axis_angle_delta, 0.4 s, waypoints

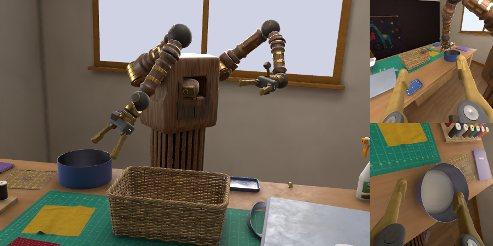R 316 -539 1000, -10 -63 -77, -94 -19 28, 100. L 417 84 1191, 9 -99 -7, -98 -10 18, 100. Camera 1472 -1055 1414, -77 58 -25, 59 80 3

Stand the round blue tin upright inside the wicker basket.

right position: 0.3 0.2 -0.6; rotation: 0.32 -0.85 0.42 2.2
left position: 0.0 0.0 0.0; rotation: 0.23 -0.71 0.66 0.1
